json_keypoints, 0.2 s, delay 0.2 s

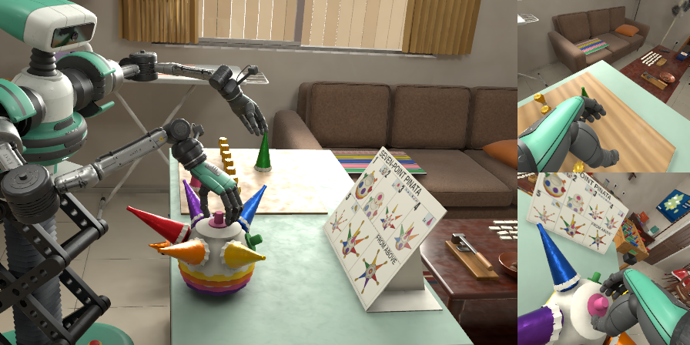R 597 -142 189, 0 0 -100, 100 3 0, 44, tips 15 17 124, 21 76 126, 4 76 125, -13 77 121, -27 79 109. L 528 470 207, 56 -23 -79, -4 -97 25, 67, tips 15 -6 124, 21 -87 125, 4 -88 125, -12 -88 121, -28 -91 109. Base. Camera 977 -1318 801, -22 90 -37, 96 27 7
{"right": {"points": [596.7, -142.6, 308.9, 565.0, -143.6, 188.8, 629.2, -141.4, 189.0], "thumb": [15.2, 17.1, 124.3], "index": [21.0, 76.3, 125.9], "middle": [4.4, 76.4, 125.5], "ring": [-12.5, 77.0, 121.4], "little": [-27.1, 78.7, 108.9]}, "left": {"points": [460.2, 497.3, 301.8, 526.1, 427.6, 217.6, 529.8, 511.8, 195.8], "thumb": [14.9, -5.5, 124.1], "index": [21.2, -87.5, 125.5], "middle": [4.0, -87.6, 125.2], "ring": [-12.5, -88.3, 121.5], "little": [-27.8, -90.6, 108.5]}, "base": [0.0, 0.0, 0.000]}

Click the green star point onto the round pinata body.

{"right": {"points": [596.7, -142.5, 308.7, 565.1, -143.8, 188.5, 629.4, -141.4, 188.8], "thumb": [15.3, 17.2, 124.4], "index": [20.9, 76.4, 125.9], "middle": [4.4, 76.3, 125.4], "ring": [-12.5, 77.3, 121.4], "little": [-27.0, 78.8, 108.8]}, "left": {"points": [420.6, 581.3, 292.7, 493.5, 539.4, 196.6, 485.5, 626.0, 192.3], "thumb": [15.2, -5.2, 124.1], "index": [21.2, -87.6, 125.5], "middle": [4.0, -87.6, 124.9], "little": [-27.7, -90.6, 108.5]}}
